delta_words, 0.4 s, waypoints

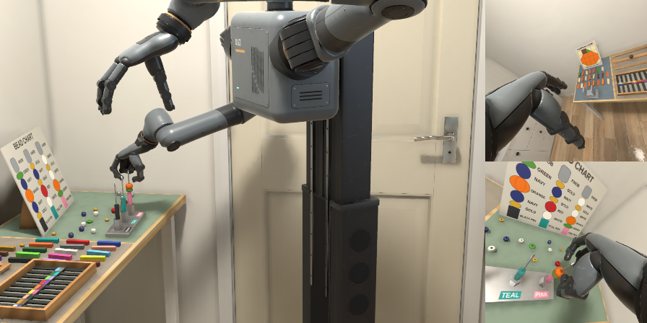R -363 519 1936, -6 100 2, -86 -6 50, 16, tips 17 24 108, 26 69 109, 6 44 74, -13 40 66. L -193 169 1156, -6 100 -1, 92 6 38, 96, tips 17 13 122, 29 -106 123, 6 -107 125, -18 -107 121. Base. Camera 639, -1 23 97, 100 2 0

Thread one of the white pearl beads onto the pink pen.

R left 22 up 58 away 6 ccw 9 close 5t500503499i500498499m500500500r500500500 L right 0 B500500500
